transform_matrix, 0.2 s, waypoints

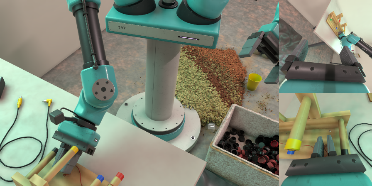R 868 -86 46, 88 -17 -44, -19 -98 0, 13. L 556 332 200, 81 -39 -43, -4 -77 63, 94. Camera 1183 182 662, -69 -18 -70, -26 97 1
right matrix: 0.437 -0.188 0.880 0.868 -0.085 -0.982 -0.168 -0.086 0.896 -0.002 -0.445 0.046; gripper: 0.013
left matrix: 0.581 -0.036 0.813 0.556 0.498 -0.775 -0.390 0.332 0.644 0.631 -0.432 0.200; gripper: 0.094

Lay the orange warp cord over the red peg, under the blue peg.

right matrix: 0.436 -0.188 0.880 0.857 -0.085 -0.982 -0.168 -0.083 0.896 -0.001 -0.445 0.057
